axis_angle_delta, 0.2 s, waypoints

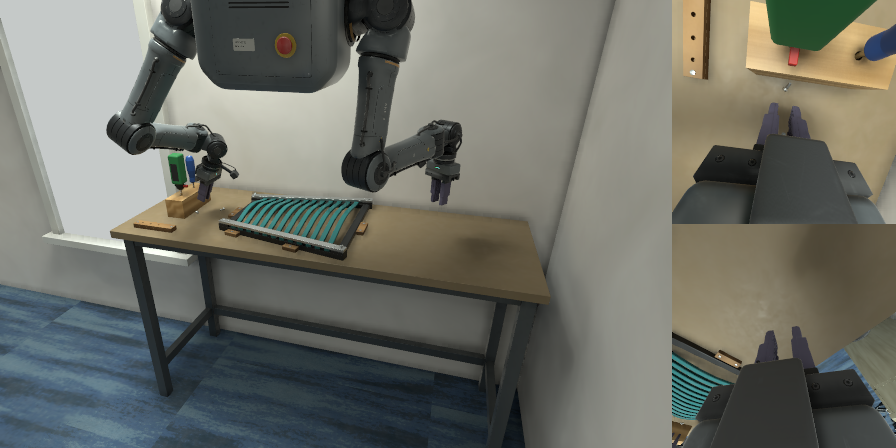R 301 -391 152, 0 0 -100, -61 -79 0, 23. L 286 445 74, 0 36 -93, 100 -1 0, 18. Base. Camera -970 -414 641, 87 25 -42, 27 -96 0

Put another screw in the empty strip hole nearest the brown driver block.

right rotation: -0.35 -0.56 0.75 0.1
left position: 0.0 1.0 -1.6
base: 0.0 0.0 0.0
